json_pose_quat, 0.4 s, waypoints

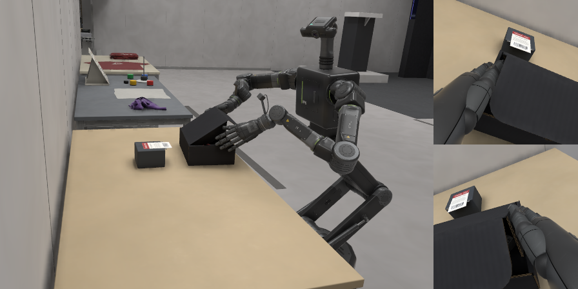R 496 -100 117, 26 76 -60, 91 -40 -11, 28, tips 50 106 74, 27 145 95, 4 153 102, -18 145 98, -40 123 85. L 497 96 111, 24 -76 -60, -92 -38 12, 29, tips 53 -104 76, 27 -143 97, 4 -154 102, -17 -145 97, -39 -122 87. Base. Camera 1075 1607 594, -30 -90 -31, -95 30 5
{"right": {"position": [0.496, -0.100, 0.117], "rotation": [0.286, -0.761, -0.467, -0.347], "gripper": 0.028, "thumb": [0.050, 0.106, 0.074], "index": [0.027, 0.145, 0.095], "middle": [0.004, 0.153, 0.102], "ring": [-0.018, 0.145, 0.098], "little": [-0.040, 0.123, 0.085]}, "left": {"position": [0.497, 0.096, 0.111], "rotation": [0.291, 0.760, -0.473, 0.337], "gripper": 0.029, "thumb": [0.053, -0.104, 0.076], "index": [0.027, -0.143, 0.097], "middle": [0.004, -0.154, 0.102], "ring": [-0.017, -0.145, 0.097], "little": [-0.039, -0.122, 0.087]}, "base": [0.000, 0.000, 0.000]}

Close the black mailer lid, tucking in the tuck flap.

{"right": {"position": [0.495, -0.095, 0.113], "rotation": [0.289, -0.760, -0.474, -0.338], "gripper": 0.034, "thumb": [0.059, 0.100, 0.078], "index": [0.027, 0.144, 0.096], "ring": [-0.018, 0.144, 0.098]}, "left": {"position": [0.497, 0.094, 0.112], "rotation": [0.287, 0.757, -0.482, 0.335], "gripper": 0.033, "thumb": [0.066, -0.099, 0.074], "middle": [0.004, -0.153, 0.102], "ring": [-0.018, -0.144, 0.098], "little": [-0.040, -0.124, 0.084]}}
